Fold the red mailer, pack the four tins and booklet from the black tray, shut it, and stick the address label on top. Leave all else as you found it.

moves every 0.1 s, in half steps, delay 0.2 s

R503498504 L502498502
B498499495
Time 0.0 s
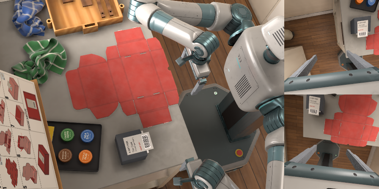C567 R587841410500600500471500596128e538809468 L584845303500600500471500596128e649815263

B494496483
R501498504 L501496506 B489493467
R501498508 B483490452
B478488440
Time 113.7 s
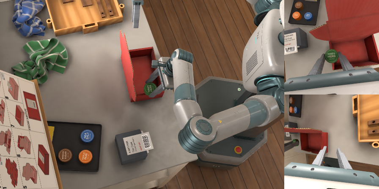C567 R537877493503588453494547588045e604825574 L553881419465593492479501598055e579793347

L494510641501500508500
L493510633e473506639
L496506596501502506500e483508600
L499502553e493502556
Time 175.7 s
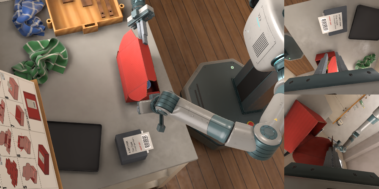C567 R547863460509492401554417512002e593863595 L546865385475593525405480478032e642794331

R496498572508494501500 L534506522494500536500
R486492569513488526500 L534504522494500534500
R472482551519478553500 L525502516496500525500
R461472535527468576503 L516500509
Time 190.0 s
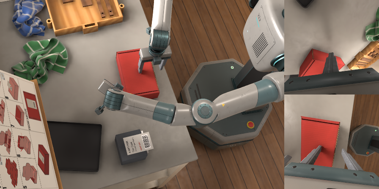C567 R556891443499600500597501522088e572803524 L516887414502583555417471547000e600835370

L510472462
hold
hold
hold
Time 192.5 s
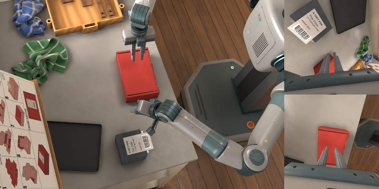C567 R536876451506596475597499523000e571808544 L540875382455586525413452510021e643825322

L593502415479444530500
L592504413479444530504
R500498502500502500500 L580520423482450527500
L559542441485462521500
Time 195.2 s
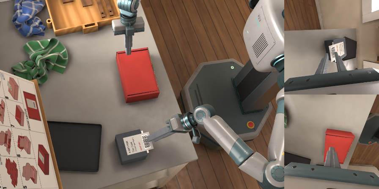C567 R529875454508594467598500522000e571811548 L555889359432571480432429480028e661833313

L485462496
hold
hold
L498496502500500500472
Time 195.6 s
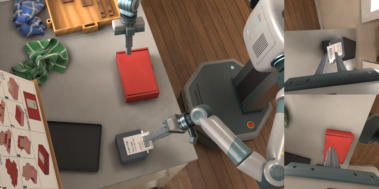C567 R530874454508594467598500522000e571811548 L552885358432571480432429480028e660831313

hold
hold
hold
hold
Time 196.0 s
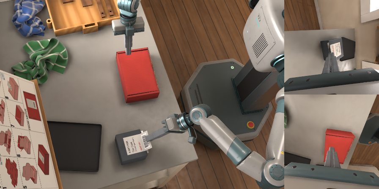C567 R529875454508594467598500522000e571811548 L551884358432571480432430480000e660831314

hold
L504456501
L505412505
L506382513e495446505
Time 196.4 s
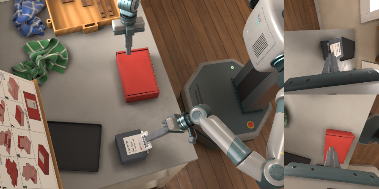C567 R529875454508594467598500522000e571811548 L551884358432571480432429481000e659831314

L505380530
L502404557
L499430585500502500500
L496458618
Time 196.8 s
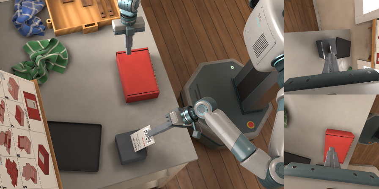C567 R530875454508594467598500522000e571811548 L552866361432571481432429480000e658823315

L494480641500504500500e395472559
L494494653e384472571
L492502656500504500500
L492506652500504500500
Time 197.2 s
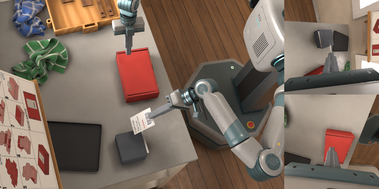C567 R529875454508594467598500522000e571811548 L551861381432571482432430481000e643818323

L491508648
L490508644500504500500
L490508644e398488605
L488508642
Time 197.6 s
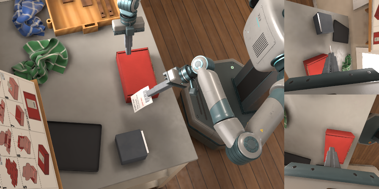C567 R529875454508594467598500522000e571811548 L549862405432571483431430483000e625815338

L488508642500504502500
L490508642
L491508634
L494506596500502500500
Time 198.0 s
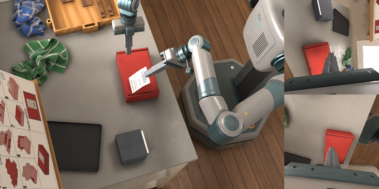C567 R529875454508594467598500522000e571811548 L547864431431571484431429484000e610814356

L497502553
L501500518
hold
hold
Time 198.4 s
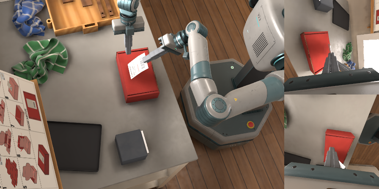C567 R529875454508594467598500522000e571811548 L546865440431571484431429484000e603814367

hold
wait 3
L504498497
hold
hold
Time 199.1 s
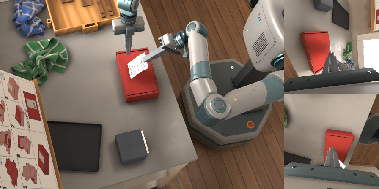C567 R529875454508594467598500522000e571811548 L546865440431571485431429484000e603814367

L502498500
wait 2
L500516500
L498532498500498500500
L504544499
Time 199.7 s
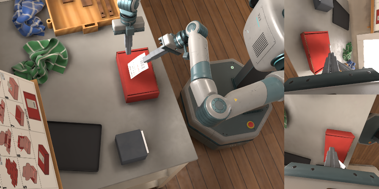C567 R529875454508594467598500522000e571811548 L546865440431571485431429484000e603814367

R500500498 L511544502
R495508493 L521548504
R491516483500498500500 L525550506
R497526462 L527552505e493532507
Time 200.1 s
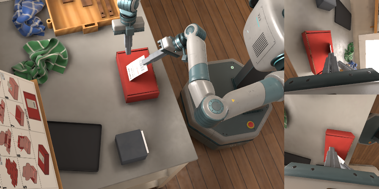C567 R529875454508594467598500522000e571811548 L547874440431571484431429484000e602819367

R508534440 L525554506e493532507
R517540424 L521552504
R519540422 L517546503
R519538432 L511532502
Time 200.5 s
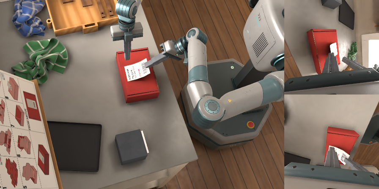C567 R529880446508594467597499523000e569814541 L551882441431571484431429484000e601824368

R515538449 L506516501
R512538463
R509536472
R507526483
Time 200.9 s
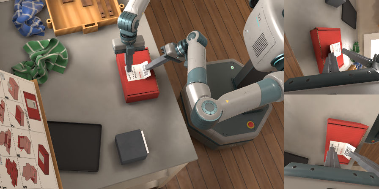C567 R531887436508594467597499523000e568817533 L552886442431571484431429484000e601827369

hold
hold
hold
L502498500500500500516
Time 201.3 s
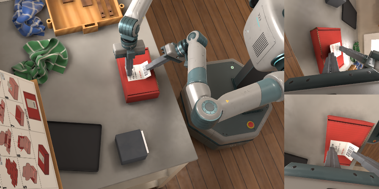C567 R532889435508594467597500523000e568819531 L552886442431571484431429484000e601827369

hold
hold
hold
L504494501
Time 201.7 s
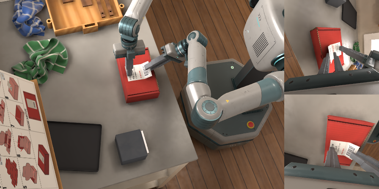C567 R532889435508594467597500523000e568819531 L552886442431571484431429484016e601827369

L525478504
L546456506500500500505
L555440488501500496500
L548436463503500491505
L529444424503500483500
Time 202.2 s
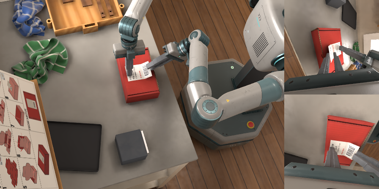C567 R532889435508594467597500523000e568819531 L556882442431571484431429484021e601824369

L514456394504500479500
L503464376506500475500
L499468366505500473503e594480376
L497466367507500472500
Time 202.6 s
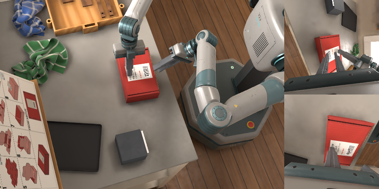C567 R532889435508594467597500523000e568819531 L561873428439578486424437483023e610818354

R504504497 L499466366507500472500
R506496497 L497466367508500474500
R512488500 L498468372506500475504
R540486507e504482522 L500476409
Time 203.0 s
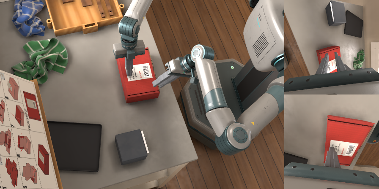C567 R532889434508594467597500523000e568819531 L560869409450586489416449481026e626816336

R564488515
R562502520 L504492485
R543514515
R519518507
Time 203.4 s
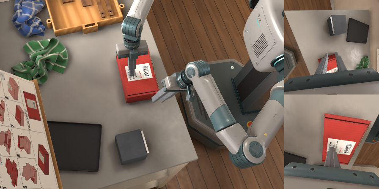C567 R538888435508594467597500523000e568815536 L560865394458591491412458480030e633816330

R509510503
R504494501
R513486504
R538484510
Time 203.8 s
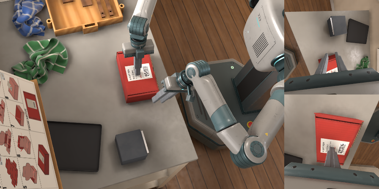C567 R541890436508594467597500523000e569816537 L560865394458590491412457480030e633816330

R562488516
R560504516
R542516511
R519518507
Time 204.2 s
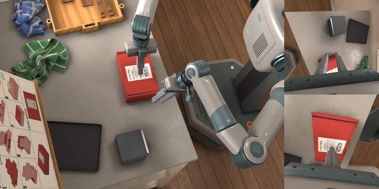C567 R547888437508594467597500523000e569814541 L560865394458590490412457480030e633816330

hold
hold
hold
hold
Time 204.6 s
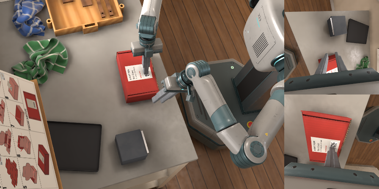C567 R551890438508594467597500523000e569814542 L560865394458590490412457480030e633816330

hold
L501498504
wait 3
R501470506
R498436513
R488408526e511456518
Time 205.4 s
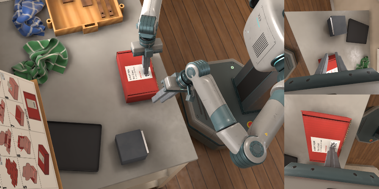C567 R551890438508594467597500523000e569814542 L560865395458590490412457480030e633816330

R483402544500500500514e513456530
R477404557500500500513e515460538
R472408564500500500525e515466542
R470408564e517466542 L500498502
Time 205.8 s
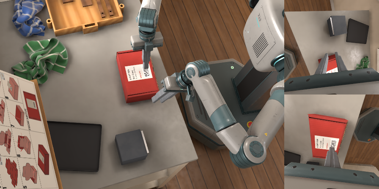C567 R549877443508594467597500523014e571807547 L560865395458590490412457480030e633816330

R472412562500500500514e517468538
R482436546
R492464526
hold
